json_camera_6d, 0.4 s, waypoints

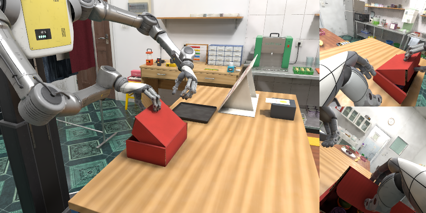R -32 11 1000, 46 88 11, 78 -35 -52, 38, tips 14 24 134, 25 78 135, 7 78 135, -11 78 131. L 88 -62 1147, -51 86 -8, -58 -28 77, 49, tips 13 -18 134, 25 -83 135, 6 -83 135, -11 -84 131. Base. Camera 1366, -1 -94 -35
{"right": {"position": [-0.032, 0.011, 1.000], "rotation": [0.417, -0.321, 0.850, 0.783, -0.348, -0.515], "gripper": 0.038, "thumb": [0.014, 0.024, 0.134], "index": [0.025, 0.078, 0.135], "middle": [0.007, 0.078, 0.135], "ring": [-0.011, 0.078, 0.131]}, "left": {"position": [0.088, -0.062, 1.147], "rotation": [-0.637, -0.432, -0.639, -0.582, -0.275, 0.766], "gripper": 0.049, "thumb": [0.013, -0.018, 0.134], "index": [0.025, -0.083, 0.135], "middle": [0.006, -0.083, 0.135], "ring": [-0.011, -0.084, 0.131]}, "base": [0.000, 0.000, 0.000]}

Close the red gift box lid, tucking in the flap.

{"right": {"position": [-0.045, 0.043, 1.019], "rotation": [0.408, -0.328, 0.852, 0.623, -0.582, -0.522], "gripper": 0.034, "thumb": [0.014, 0.027, 0.133], "index": [0.024, 0.077, 0.135], "middle": [0.006, 0.077, 0.135], "ring": [-0.011, 0.075, 0.131]}, "left": {"position": [0.089, -0.062, 1.147], "rotation": [-0.636, -0.432, -0.639, -0.582, -0.275, 0.765], "gripper": 0.049, "thumb": [0.013, -0.019, 0.134], "index": [0.025, -0.083, 0.136], "middle": [0.006, -0.083, 0.135], "ring": [-0.011, -0.084, 0.131]}, "base": [0.000, 0.000, 0.000]}
